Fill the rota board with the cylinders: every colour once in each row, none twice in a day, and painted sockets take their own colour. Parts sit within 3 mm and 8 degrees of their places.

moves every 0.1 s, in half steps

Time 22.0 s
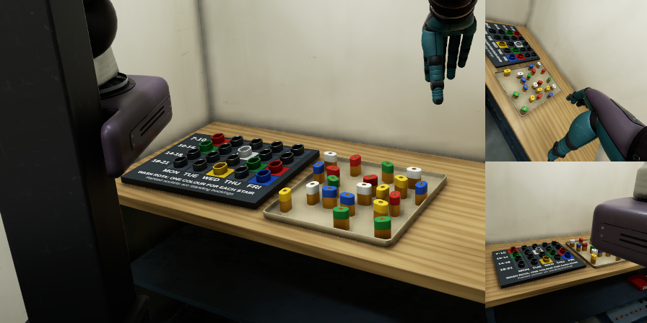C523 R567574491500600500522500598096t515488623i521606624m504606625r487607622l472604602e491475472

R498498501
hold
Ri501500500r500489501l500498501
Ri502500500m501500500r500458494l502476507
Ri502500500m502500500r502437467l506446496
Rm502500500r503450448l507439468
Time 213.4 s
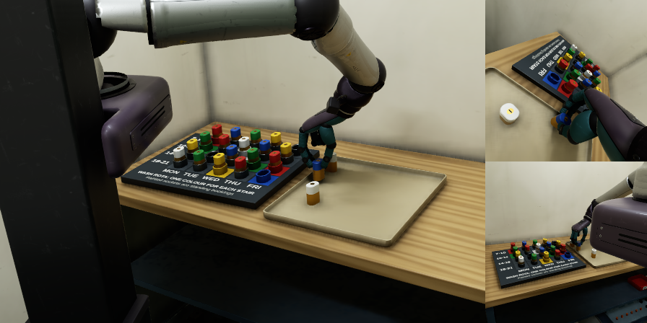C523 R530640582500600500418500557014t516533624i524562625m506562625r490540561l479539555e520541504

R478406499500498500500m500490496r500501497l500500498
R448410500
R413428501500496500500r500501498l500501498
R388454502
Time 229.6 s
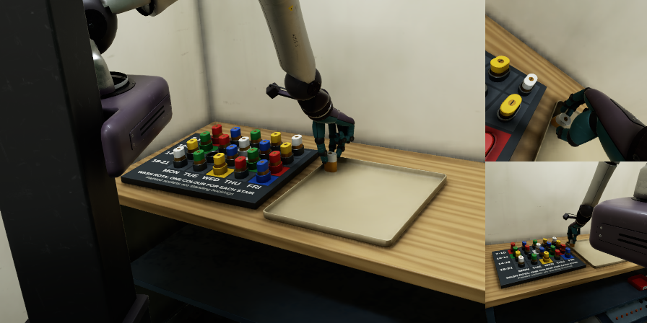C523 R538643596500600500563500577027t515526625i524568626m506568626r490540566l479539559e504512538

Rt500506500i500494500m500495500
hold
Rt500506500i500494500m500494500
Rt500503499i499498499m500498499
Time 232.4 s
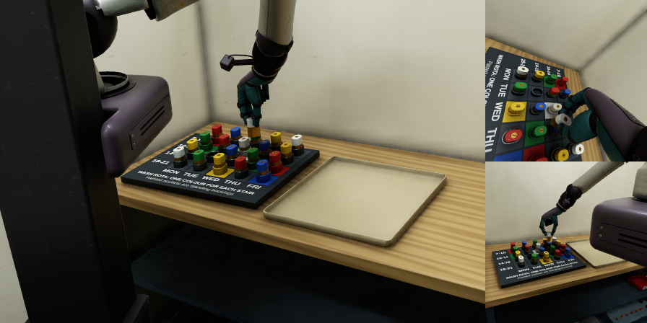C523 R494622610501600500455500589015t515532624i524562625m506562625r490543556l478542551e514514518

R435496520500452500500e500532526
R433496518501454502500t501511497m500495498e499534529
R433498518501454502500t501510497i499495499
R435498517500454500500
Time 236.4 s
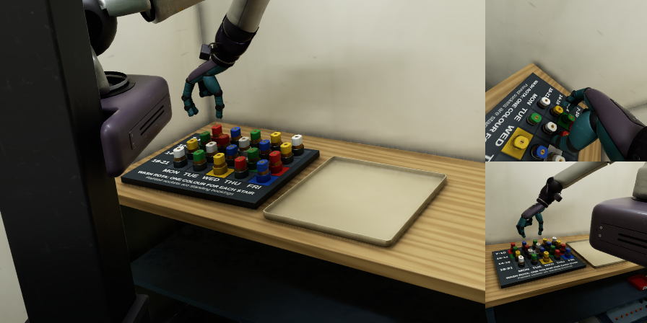C523 R467614614500600500417500555060t515509624i524584625m506584625r490542563l478540558e511517528

R495448470
R496466479r500499501l501500501
R497482488r500499501
hold
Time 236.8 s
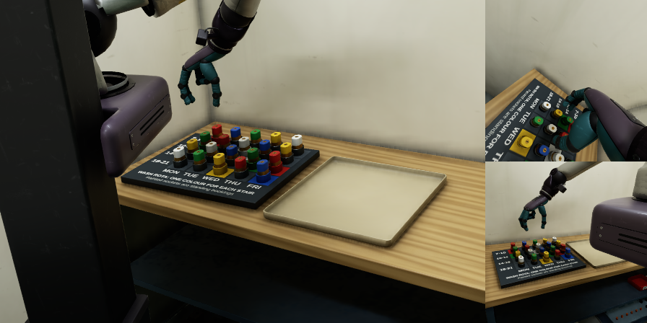C523 R467607610500600500417500555060t515509624i524584625m506584625r490541565l479539559e511511524

Rr500500501
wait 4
R500500500
hold
hold
hold
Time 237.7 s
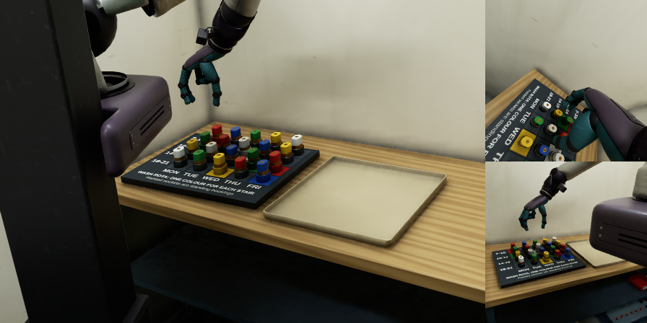C523 R467607610500600500417500555060t515509624i524584625m506584625r490540566l479539559e511511524

hold
hold
hold
hold
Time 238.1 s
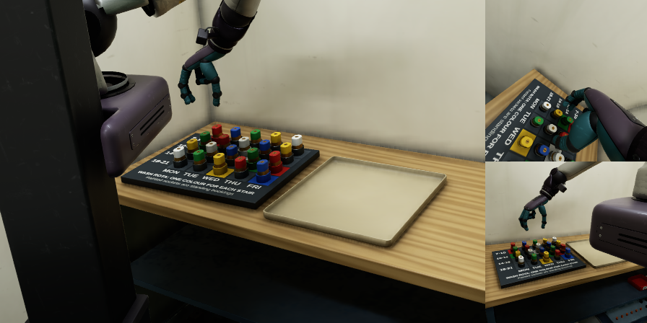C523 R467607610500600500417500555060t515509624i524584625m506584625r490540566l479539559e511511524

hold
hold
hold
hold
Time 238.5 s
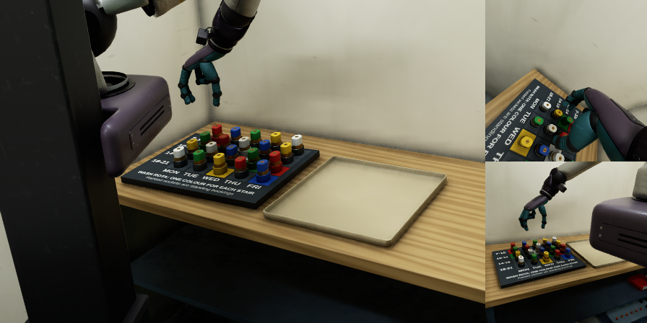C523 R467607610500600500417500555060t515509624i524584625m506584625r490540566l479539559e511511524

done
